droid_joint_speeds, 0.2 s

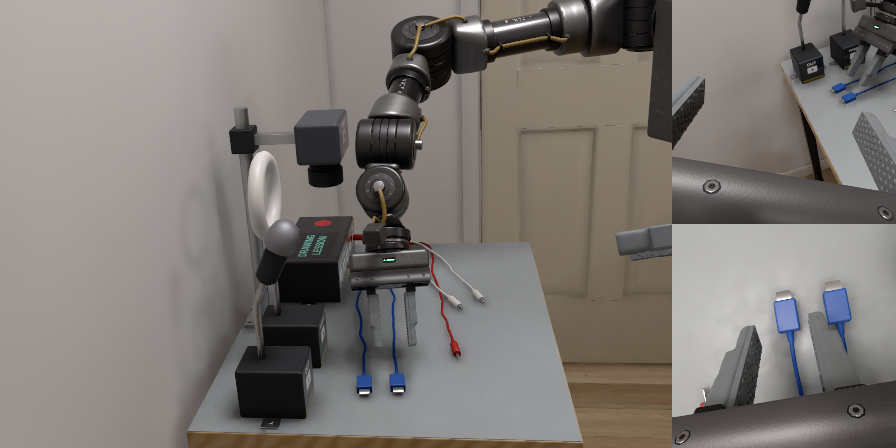R joints 87 24 -114 78 -31 8 -99, 643 -91 62, 21 52 -83, 92 -38 0, 36. L joints 22 48 -7 134 -51 -19 -126, 523 219 282, 71 -66 -25, -69 -59 -42, 110. Torso joints 748. Camera 1039 743 578, -34 -88 -35, -92 38 -7

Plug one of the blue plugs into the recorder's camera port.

[-0.03, -0.02, 0.00, -0.04, 0.02, 0.00, -0.01, 0.67, 0.00, 0.00, 0.00, 0.00, 0.00, 0.00, 0.00, 0.00, 0.000]
